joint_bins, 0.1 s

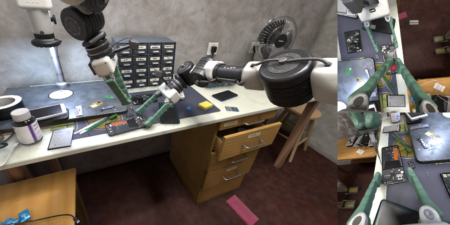R joints 115 -4 -129 12 -3 70 -102, 804 1 22, -4 77 -64, 100 6 0, 80. L joints 139 4 -113 43 -66 39 -152, 771 74 131, 2 -36 -93, -94 30 -14, 8. Torso joints 286. Camera 247 182 413, 75 -39 -53, -42 -90 7

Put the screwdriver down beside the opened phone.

130 130 126 133 134 126 134 164 124 134 135 129 131 128 131 0 128
